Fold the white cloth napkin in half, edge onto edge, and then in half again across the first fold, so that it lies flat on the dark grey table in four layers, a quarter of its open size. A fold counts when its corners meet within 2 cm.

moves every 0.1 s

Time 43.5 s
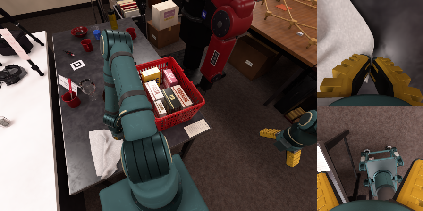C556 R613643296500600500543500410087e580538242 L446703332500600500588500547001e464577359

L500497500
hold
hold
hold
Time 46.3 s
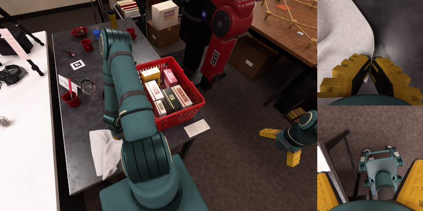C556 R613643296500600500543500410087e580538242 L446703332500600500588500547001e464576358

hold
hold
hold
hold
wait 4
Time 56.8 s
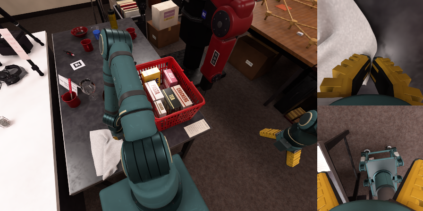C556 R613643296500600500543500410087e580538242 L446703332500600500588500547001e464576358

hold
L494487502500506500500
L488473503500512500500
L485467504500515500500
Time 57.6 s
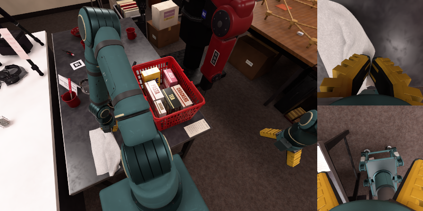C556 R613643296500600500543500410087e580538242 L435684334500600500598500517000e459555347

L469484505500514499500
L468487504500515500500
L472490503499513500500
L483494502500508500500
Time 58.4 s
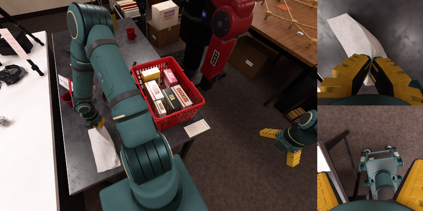C556 R613643296500600500543500410087e580538242 L420678336500600500600500494001e456553344

hold
hold
hold
hold
L488508499500501500500
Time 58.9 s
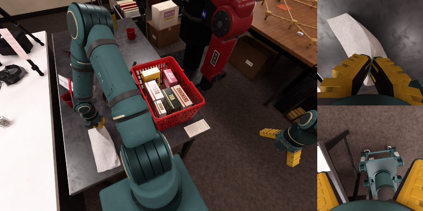C556 R613643296500600500543500410087e580538242 L420678336500600500600500494001e456553344

L477516499500503500500
L472521499500503500500
L473522501500503500500
L477524504500503500500
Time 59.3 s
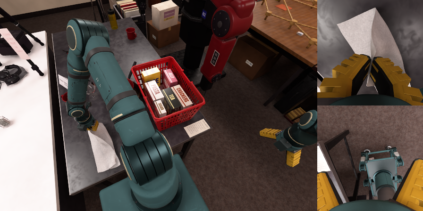C556 R613643296500600500543500410087e580538242 L408687336500600500599500489001e449563346

L481526507500503500500
L485528509500503500500
L488528510501503500500
L493517507
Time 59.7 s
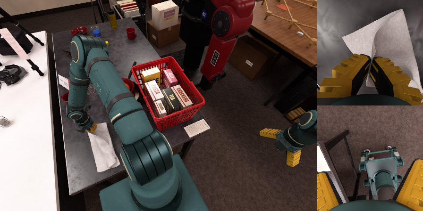C556 R613643296500600500543500410087e580538242 L402699340501600500599499485001e445576349

L498506502
L500500500500500501500
hold
hold
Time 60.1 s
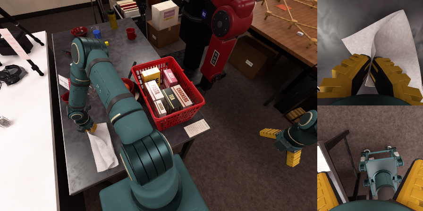C556 R613643296500600500543500410087e580538242 L402699340500600500599500485001e444578349

hold
hold
hold
hold
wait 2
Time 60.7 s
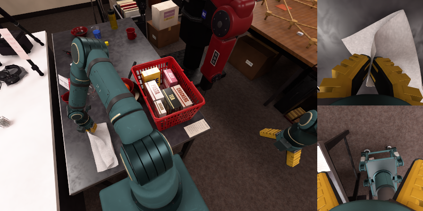C556 R613643296500600500543500410087e580538242 L402699340500600500599500485001e444578349

hold
hold
hold
hold
L495507504500498500500
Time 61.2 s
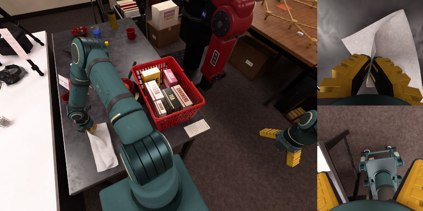C556 R613643296500600500543500410087e580538242 L402699340500600500599500485001e444578349

L490514507500496500500
L490517507500495500500e495519501
L493515506500495500500e495516500
L496513503500495500500
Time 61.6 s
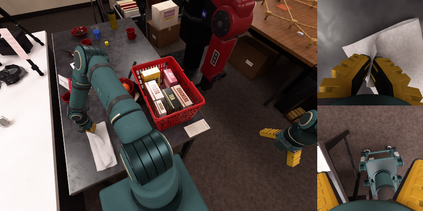C556 R613643296500600500543500410087e580538242 L398706343500600500600500493001e443585350

L499511501500495500532
L497506500
L494500501
L495498500
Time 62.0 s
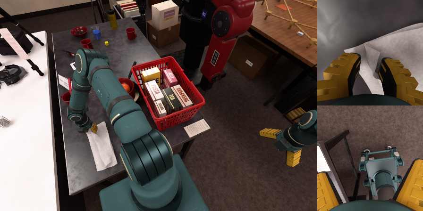C556 R613643296500600500543500410087e580538242 L396708343500600500600500496033e442588350

L497500500
L494503500
L488505501
L483504501
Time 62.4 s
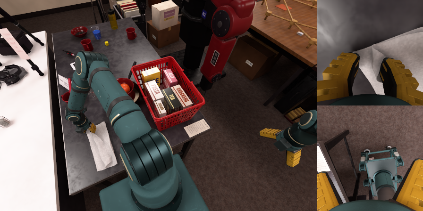C556 R613643296500600500543500410087e580538242 L393709343500600500600500496034e441591349

L482501500
L482501500
L483501501
L489501501
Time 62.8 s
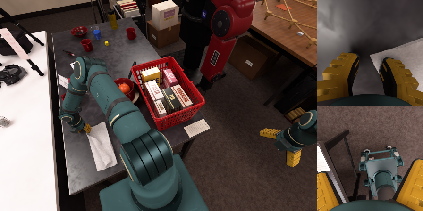C556 R613643296500600500543500410087e580538242 L385710343500600500600500496034e439595348

hold
hold
hold
hold
L499499499500492504508
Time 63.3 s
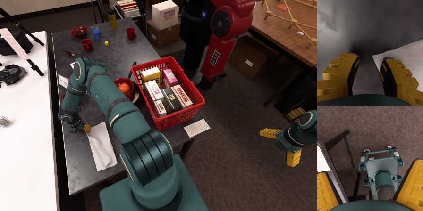C556 R613643296500600500543500410087e580538242 L385710343500600500600500497034e438596348

L498498498500485507517
L498498497499482509500
L499498496499482509527
L499498495498483509500e509498506
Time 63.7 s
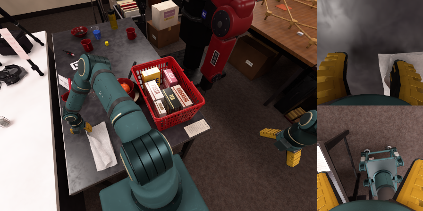C556 R613643296500600500543500410087e580538242 L384709342487599497596513523062e442594350

L499498495498483509510
L499498495497482509500
L502498494496483507500
L511499493497485505500
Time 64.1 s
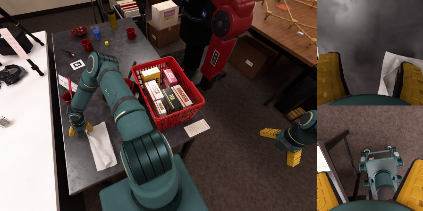C556 R613643296500600500543500410087e580538242 L385708339478597488585525546071e448595354

L520499492498487504500
L524498491498487503500
L525498491498487502500
L525499492498487502500
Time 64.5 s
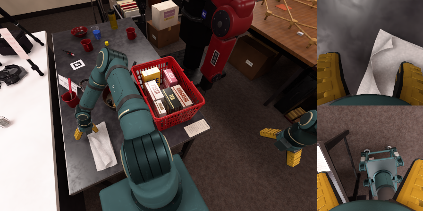C556 R613643296500600500543500410087e580538242 L395707336477595481574530561071e456594358

L525499492498487502500
L525498491498487502500
L524498492498488502500
L515499495498492501500
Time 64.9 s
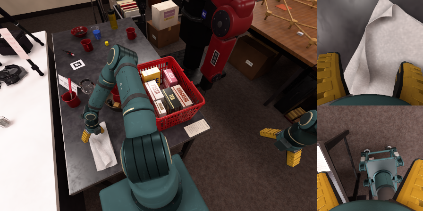C556 R613643296500600500543500410087e580538242 L406706333478594475561533572071e465594362

L505500498
hold
hold
L503500491498500501487
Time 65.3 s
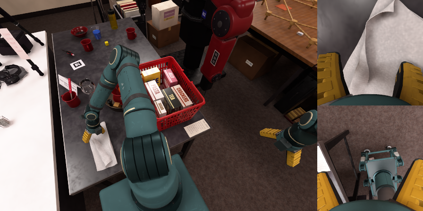C556 R613643296500600500543500410087e580538242 L406706332478594473560534573071e467595362

L505500482497500502486e494495498
L501501482498500502500e488495496
L493500487e488497496
L491500488500500500487e488501496
